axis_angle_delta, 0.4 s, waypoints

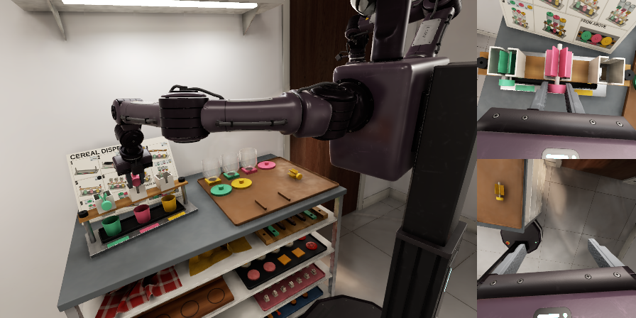R 361 -468 1210, 0 0 -100, 7 -100 0, 110. L 619 521 1004, 42 -2 -91, -4 -100 0, 29. Base. Camera -214 698 1355, 74 -57 -36, -63 -77 -8

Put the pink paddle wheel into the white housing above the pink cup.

right position: 0.0 0.0 0.0
left position: 0.1 0.0 -0.8; gripper: 2.0
base: 0.0 0.0 0.0
